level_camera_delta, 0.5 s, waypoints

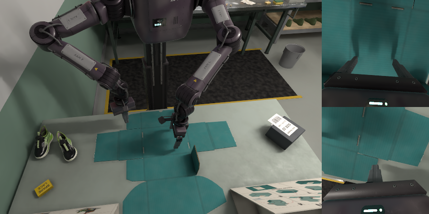R -185 788 602, 4 99 -14, -89 -3 -45, 0. L 59 809 516, -16 99 -1, -14 -1 99, 104. Base. Camera 839, -1 75 66, 100 1 0

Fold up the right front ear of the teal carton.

R478515516498536496500 L500523500499503499500 B500500500
